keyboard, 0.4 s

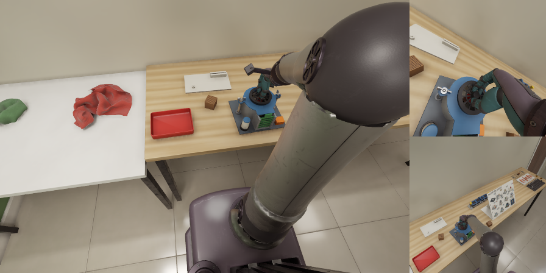R 222 529 523, -2 100 1, 11 -1 99, 12, tips 14 31 124, 23 59 125, 6 59 125, -10 43 56, -22 42 51. Base. Camera 646, 0 85 52, 100 0 0

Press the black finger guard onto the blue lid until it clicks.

> f4 s1 x12 thumb 1 3 -1 index 0 -1 -1 middle -1 -1 0
